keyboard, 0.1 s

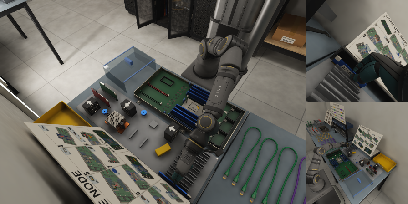R 51 645 129, -30 89 -35, -57 -46 -68, 3, tips 13 28 105, 13 51 106, 6 37 63. Base. Camera 684, -4 81 58, 100 5 0

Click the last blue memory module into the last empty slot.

> a2 f1 s2 x1
